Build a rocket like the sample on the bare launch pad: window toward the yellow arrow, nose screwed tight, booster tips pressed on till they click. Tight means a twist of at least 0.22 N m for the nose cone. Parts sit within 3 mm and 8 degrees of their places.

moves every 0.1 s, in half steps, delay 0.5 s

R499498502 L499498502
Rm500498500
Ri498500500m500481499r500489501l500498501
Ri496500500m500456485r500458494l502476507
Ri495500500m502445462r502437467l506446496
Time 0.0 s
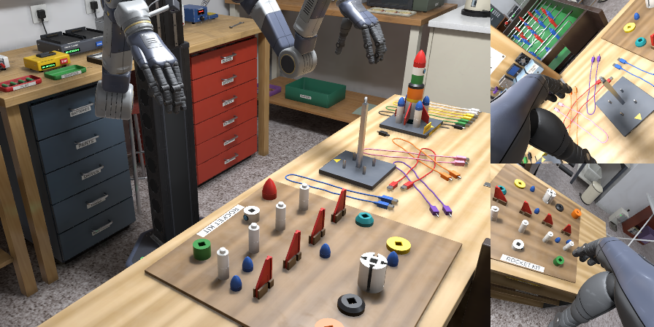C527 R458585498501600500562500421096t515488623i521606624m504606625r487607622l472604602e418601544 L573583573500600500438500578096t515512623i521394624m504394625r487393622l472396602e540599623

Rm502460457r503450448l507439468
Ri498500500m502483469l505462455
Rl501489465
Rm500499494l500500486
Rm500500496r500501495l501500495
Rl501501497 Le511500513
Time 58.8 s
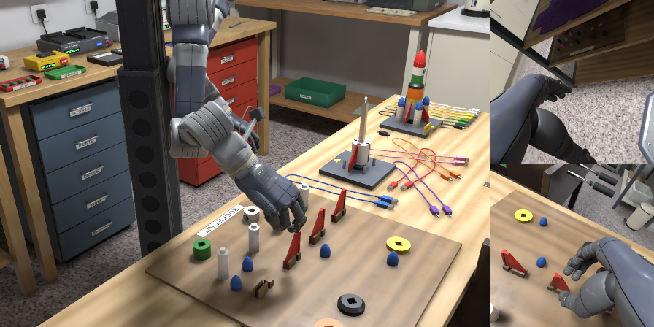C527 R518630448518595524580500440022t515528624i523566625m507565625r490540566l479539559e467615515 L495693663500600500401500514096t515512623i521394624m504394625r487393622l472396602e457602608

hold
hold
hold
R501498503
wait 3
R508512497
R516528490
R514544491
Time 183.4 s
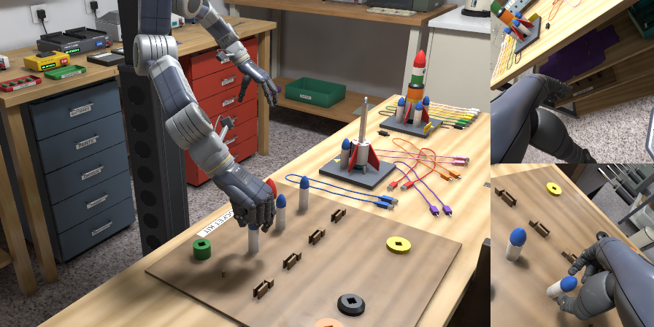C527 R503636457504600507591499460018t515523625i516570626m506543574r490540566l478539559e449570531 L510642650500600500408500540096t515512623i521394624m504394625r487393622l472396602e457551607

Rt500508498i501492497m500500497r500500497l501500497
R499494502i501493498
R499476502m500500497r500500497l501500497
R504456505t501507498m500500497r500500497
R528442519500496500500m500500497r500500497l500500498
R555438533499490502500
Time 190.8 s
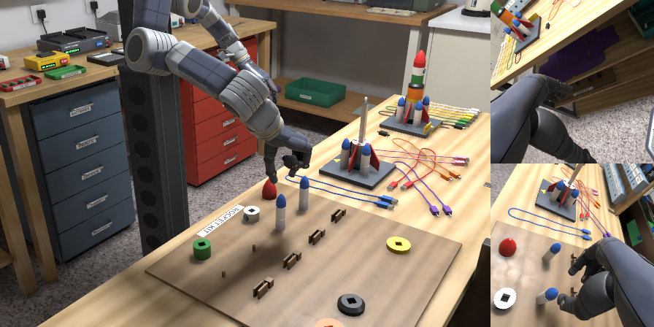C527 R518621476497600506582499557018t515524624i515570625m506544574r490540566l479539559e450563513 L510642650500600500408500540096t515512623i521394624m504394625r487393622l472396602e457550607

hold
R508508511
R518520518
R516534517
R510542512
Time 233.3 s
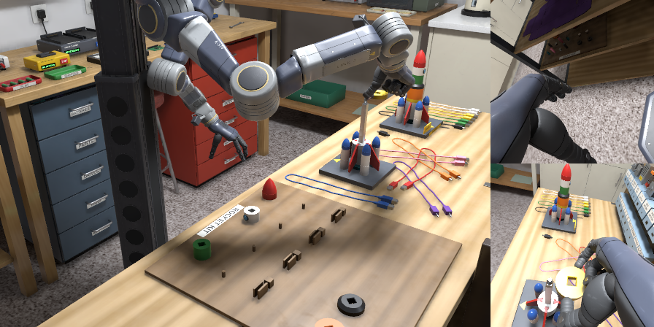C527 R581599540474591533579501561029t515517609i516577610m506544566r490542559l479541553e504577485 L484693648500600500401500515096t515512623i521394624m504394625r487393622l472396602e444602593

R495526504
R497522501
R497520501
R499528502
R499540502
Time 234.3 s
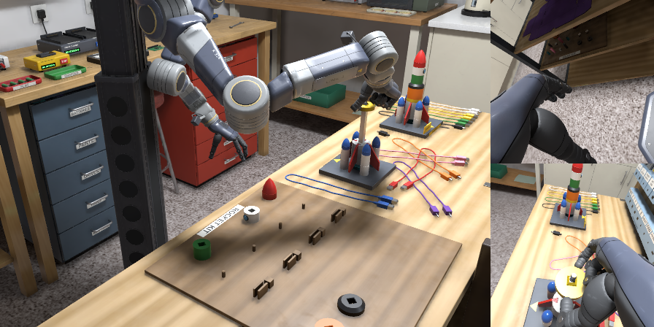C527 R576610546473590535579500561029t516517609i516577610m506544566r490542559l479541553e500584486 L484693648500600500401500515096t515512623i521394624m504394625r487393622l472396602e444602593

R499548502
R497536501
R497522501
hold
hold
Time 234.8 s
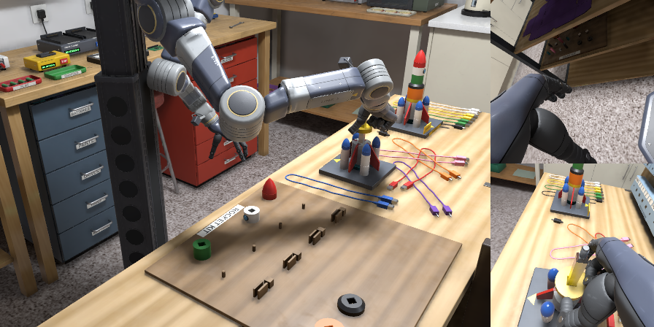C527 R576627546473590533579501561029t516517609i516577610m506544566r490542559l479541553e497591489 L484693648500600500401500515096t515512623i521394624m504394625r487393622l472396602e444602593

R499498502
hold
hold
hold
Rt499500500
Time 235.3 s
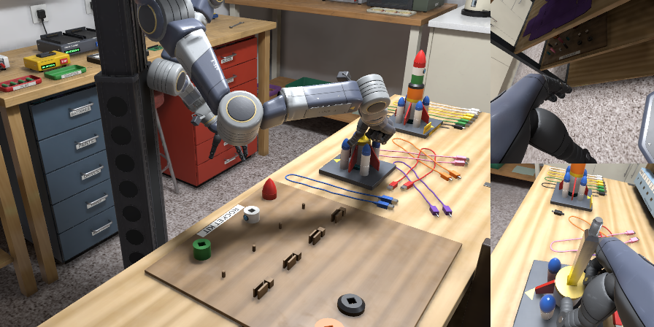C527 R576633546474591533579501561029t516517609i516577610m506544566r490542559l479541553e496593490 L484693648500600500401500515096t515512623i521394624m504394625r487393622l472396602e444602593

Rt499499502i500502503
R497496501t499499503i500502504
R501484498t501499503
R505468494t501497502i500502501m500500503r500500502l500500502
R519456476t500497501m500500505
R534450457t499497500i499503500m500500506
R543450443t499498500r500500502l500500502
R546450443t500498500m500500503
R545450444r500500502e538446502
R540454449r500500502l500500501e537446506
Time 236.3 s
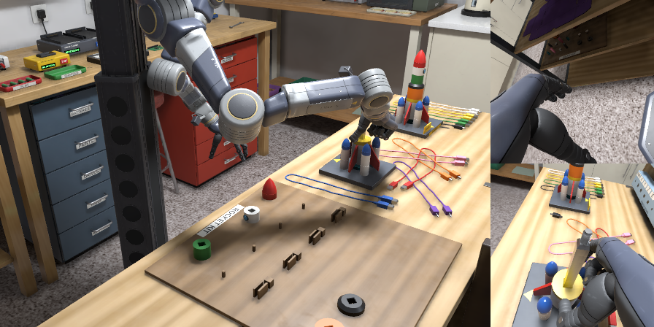C527 R577628545474591533579501561033t516514613i516580614m506544568r490541560l478541554e497592489 L484693648500600500401500515096t515512623i521394624m504394625r487393622l472396602e444602593

R529466461r500500502e528458508
R517476475
R508488489r500499501l501499501
Rr500499501
R499498502
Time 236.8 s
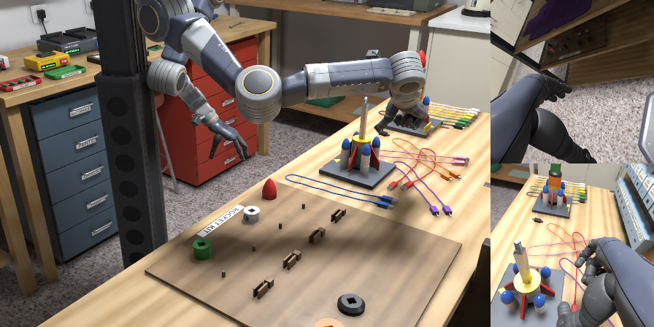C527 R589615529473591533579501561037t515511613i515582614m506544574r490541563l478541557e506580489 L484693648500600500401500515096t515512623i521394624m504394625r487393622l472396602e444602593

Rr500500501l500499501
Rr500500501
hold
hold
Rt500499501i500501501
Rt501495505i500507506
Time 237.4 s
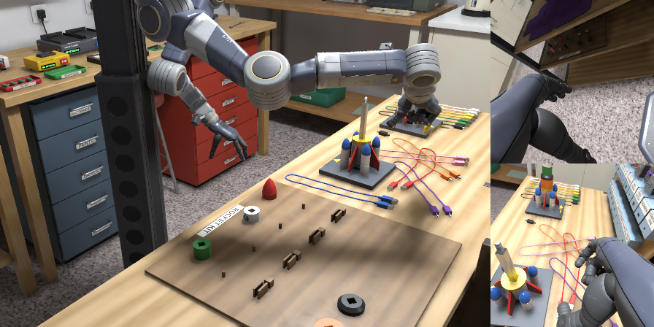C527 R593611524473591533579501561037t515511613i515582614m506544574r490540565l478540558e511573490 L484693648500600500401500515096t515512623i521394624m504394625r487393622l472396602e444602593

Rt503488510i500515510
Rt496482509i500519508
Rt498483504i501514502
Rt501491500
Rt501496499
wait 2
Rt500499500
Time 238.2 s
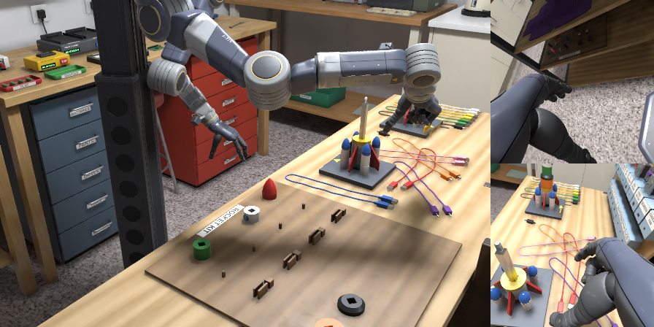C527 R593611524473591533579501561064t515495624i514603624m506544574r490540566l478539559e511573490 L484693648500600500401500515096t515512623i521394624m504394625r487393622l472396602e444602593

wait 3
R490502486501508498500t500508501i500493500
R479504467500516500500t500512501i500489500
R468508445500526500500t500514501i500489500
R464510431498532499500t500510501i500489500
R458512424500536500500i500495500e424530456
R457512423500536500500t500504498i500495500e423526462
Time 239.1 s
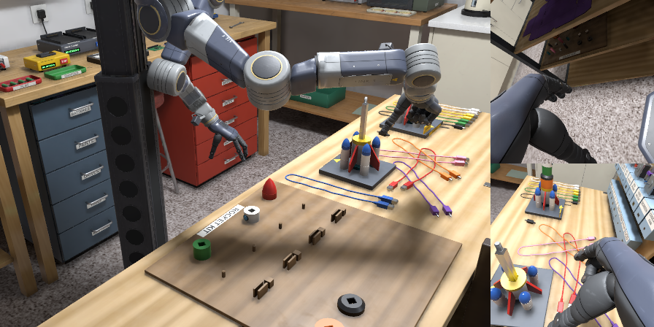C527 R592612523475591534580500560068t515489623i515601625m506544574r490540566l478539559e509574489 L484693648500600500401500515096t515512623i521394624m504394625r487393622l472396602e444602593

R457512423498536499500t500498500i500499500l501500500e424526469
R458512424498538499500t500503500i500493500m500500499r500500499e429526476
R458512424500538500500i500499500m500500501r500499500e432524483
R458512424500536500500t500502500r500499500e436522489
R458510424500536500500t500503500m500500501r500500501e438518493
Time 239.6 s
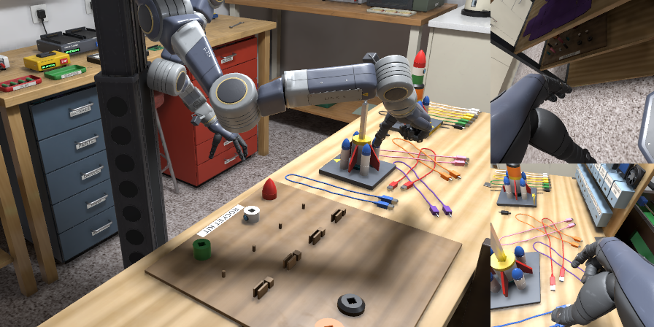C527 R584614507484591539593500536046t515504625i515585626m506544574r490540566l478539559e495581480 L484693648500600500401500515096t515512623i521394624m504394625r487393622l472396602e444602593

R458512424499536502500r500501500
R458512424497536501500
R458512424497536501500t500499500i500499500
R458510424500538500500t500504500i500494500m500500499r500500499
R457510426500538500500t500501500i500501500r500499500e453510503
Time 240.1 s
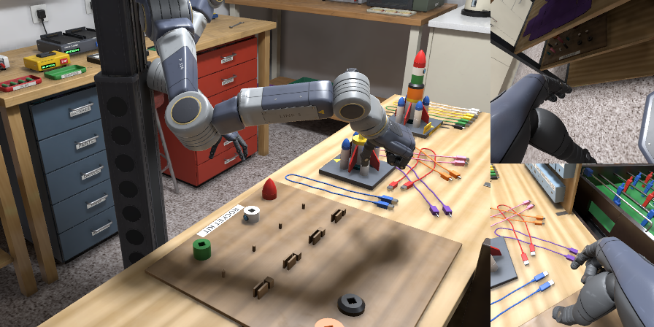C527 R573618485499591542600500502042t515506625i515583626m506544575r490540566l479539559e475588474 L484693648500600500401500515096t515512623i521394624m504394625r487393622l472396602e444602593

R457512426497536501500t500503500i500498500r500500499
R458512424497536501500t500500499i500503500r500500501
R460510425500536500500
R459512427500538500500
R457512426497538501500e473504504
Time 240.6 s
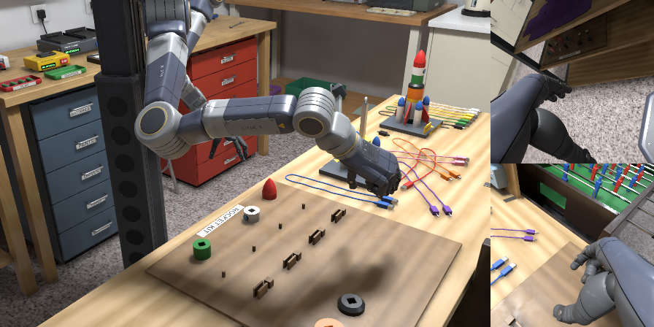C527 R563621464513591539594500467037t515510625i515580626m506544574r490540566l479539559e460593475 L484693648500600500401500515096t515512623i521394624m504394625r487393622l472396602e444602593

R458510424497536501500e477498501
R458510424499536502500e484498501
R459512427499538502500e489502503
R460510425497538501500e492502503
R460510425497536501500e496498500
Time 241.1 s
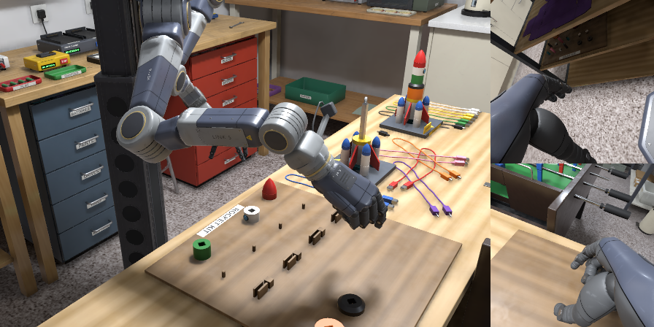C527 R552625443526591532577500437038t515510624i515583626m506544574r490540567l479539559e451596477 L484693648500600500401500515096t515512623i521394624m504394625r487393622l472396602e444602593

R460510425498536499500e499496497
R461512428500538500500e503496495
R464516427499536502500e508494493
R468522431497532501500e514492491
R479528449497522501500
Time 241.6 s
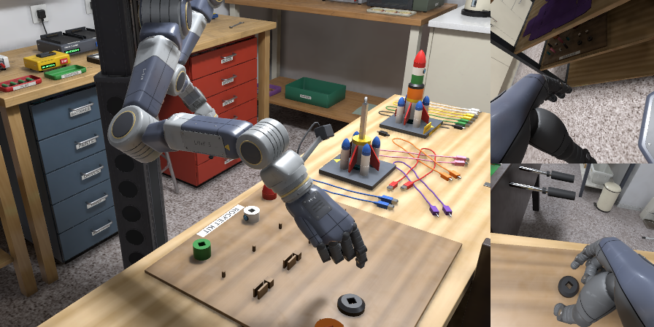C527 R541629421534592521551501414038t515510624i515583626m506544574r490540567l479539559e446596477 L484693648500600500401500515096t515512623i521394624m504394625r487393622l472396602e444602593

R491530470
R498518487500504500500
hold
hold
hold
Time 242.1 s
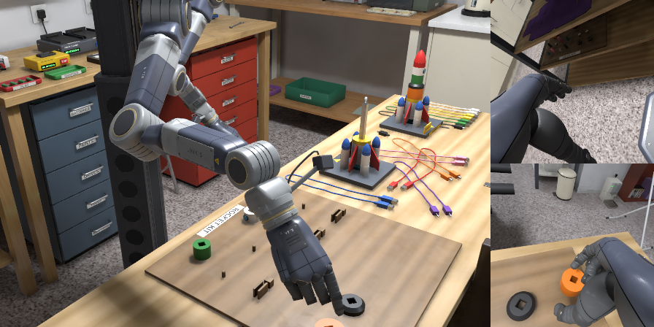C527 R531634401538592509521500402038t515510624i515583626m506544574r490540567l479539559e448594476 L484693648500600500401500515096t515512623i521394624m504394625r487393622l472396602e444602593

hold
R499506493
R502516483
R504526484
R501534489
R499530497
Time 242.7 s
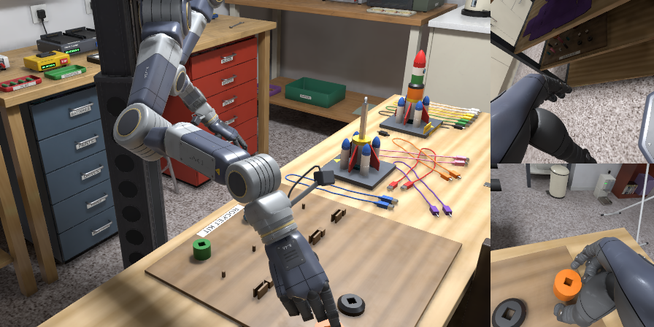C527 R531638398538592508519501402038t515510624i515583626m506544574r490540567l479539559e450594475 L484693648500600500401500515096t515512623i521394624m504394625r487393622l472396602e444602593

R497520501
R498508504
hold
hold
hold
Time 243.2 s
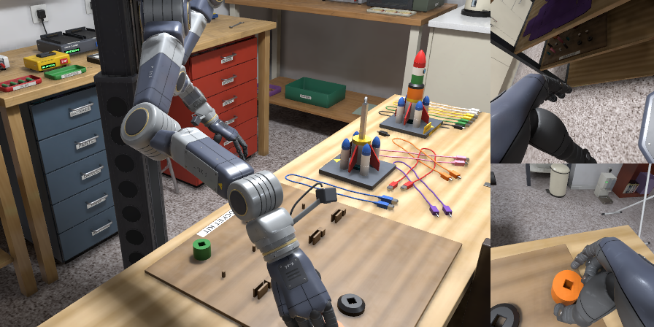C527 R532644395538592508519501402038t515510624i515583626m506544574r490540567l479539559e454593475 L484693648500600500401500515096t515512623i521394624m504394625r487393622l472396602e444602593

hold
R499498502t500510501i500492500
Rt500513501i500488500
Rt500507500i500492500
Rt500504499i500496499r500500499
Rt501509498i501491498m500500497r500500497l500500498
R497494501t501514497i501487497
R498474504m500500497r500500497l501500497
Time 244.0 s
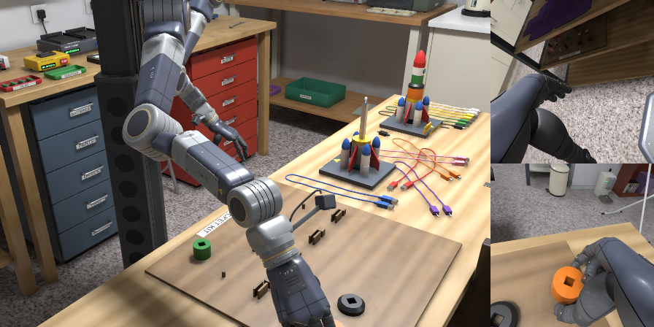C527 R532646395538592508519501402035t515512624i515581626m506544574r490540567l479539559e454594475 L484693648500600500401500515096t515512623i521394624m504394625r487393622l472396602e444602593

R500452509t501515498i502485498m500500497r500500497
R507436531498496499500m500500497r500500497l501501498e474496498
R512430558500490500500m500500497r500500497l500500498
R519442584500486500500
R523458600500486500500m500500497r500500497l500500498
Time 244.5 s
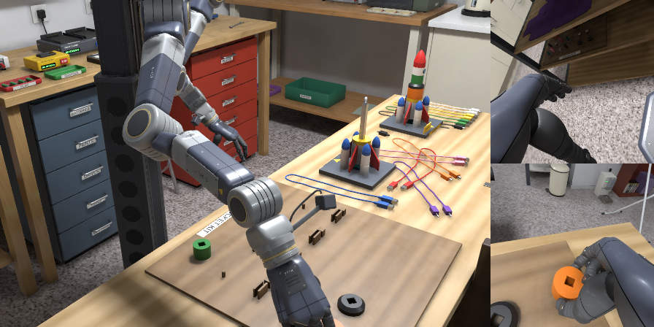C527 R532646395538592508519501402027t515518624i515576625m506544571r490540564l479539557e454594475 L484693648500600500401500515096t515512623i521394624m504394625r487393622l472396602e444602593

R524466605502486501500e481520519
R527466604502484501500m500500497r500501498l500501498e485514515
R526468606502484501500e490514515
R524468605503484499500e495514513
R524466605500484500500m500501499r499501499l500501499e500510509
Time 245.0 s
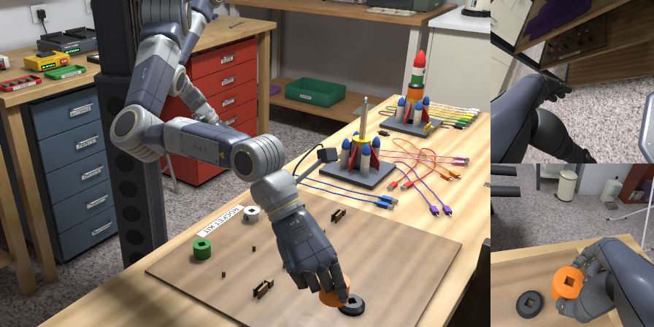C527 R535630408538592509525499403027t515518624i516576626m506544567r490540560l479539554e448595476 L484693648500600500401500515096t515512623i521394624m504394625r487393622l472396602e444602593

R526466606500484500500e505508507
R526466606502484501500e512506504
R525466603502484501500r500501499l500501499e516502499
R524466605502484501500e521500495
R524466605500484500500e526496493
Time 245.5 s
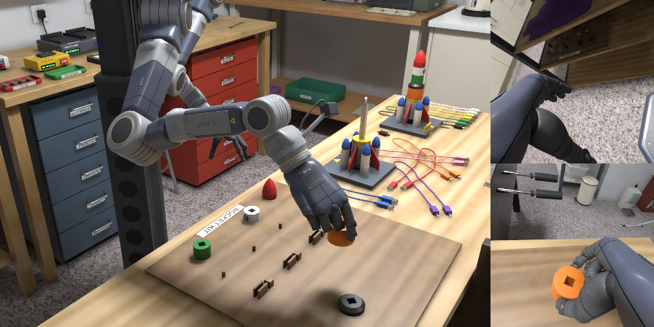C527 R543621439536592515539499408027t515518624i516575626m506544563r490541557l478541552e444601482 L484693648500600500401500515096t515512623i521394624m504394625r487393622l472396602e444602593

R525464603500484500500e532494490
R525464603502484501500e540490487
R525466603502486501500e548488486
R525466603500486500500e553486489
R525464603500484500500e562482489
